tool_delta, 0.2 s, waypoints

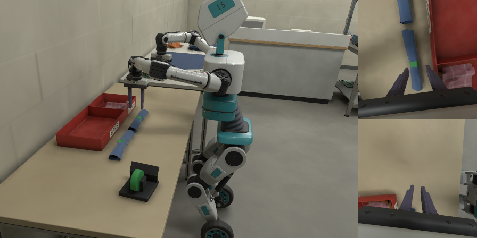R -91 596 1908, -1 100 0, 93 1 -37, 22. L -210 672 1606, 0 100 0, -99 0 16, 56. Base. Camera 770, 2 42 91, 100 -5 0

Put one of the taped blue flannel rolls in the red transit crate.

R525517497499500504500 L503490510500500500500 B500500500
